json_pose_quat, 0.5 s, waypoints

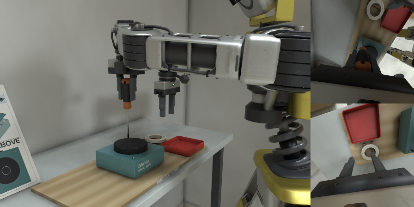R 308 -295 134, 0 0 -100, 46 89 0, 51. L 427 -150 216, -1 0 -100, -94 34 0, 33. Base. Camera 220 721 368, 13 -97 -19, -99 -13 0
{"right": {"position": [0.308, -0.295, 0.134], "rotation": [0.001, 0.234, 0.972, 0.001], "gripper": 0.051}, "left": {"position": [0.427, -0.150, 0.216], "rotation": [0.003, 0.574, -0.819, -0.001], "gripper": 0.033}, "base": [0.000, 0.000, 0.000]}

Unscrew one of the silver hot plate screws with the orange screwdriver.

{"right": {"rotation": [0.000, 0.239, 0.971, 0.002]}, "left": {"position": [0.426, -0.147, 0.230], "rotation": [0.004, 0.612, -0.791, -0.002], "gripper": 0.023}}
